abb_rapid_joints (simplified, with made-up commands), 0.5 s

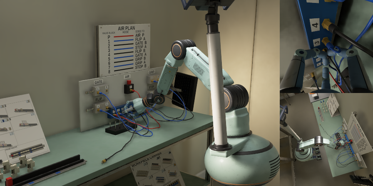R joints 13 45 99 132 40 61, 688 -46 61, 83 29 -48, -56 41 -72, 5, tips 0 -7 130, 11 4 135, -11 4 135. Torso joints 275. Base. Camera -790 1548 659, 63 -74 -21, -76 -65 1
MoveAbsJ [13.0,44.9,98.7,131.6,39.9,60.8], v10, fine, tool0;
g_MoveTo 4.6;
Set_thumb [0.0,-7.1,130.0];
Set_index [11.0,4.4,134.6];
Set_middle [-11.2,4.2,134.7];
Set_torso [275.3];
Set_base [0.0,0.0,0.0];

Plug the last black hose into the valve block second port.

MoveAbsJ [13.1,45.0,98.3,131.4,39.8,61.1], v10, fine, tool0;
g_MoveTo 8.4;
Set_thumb [0.0,3.1,121.8];
Set_index [-14.0,-8.4,111.1];
Set_middle [14.2,-8.3,111.5];
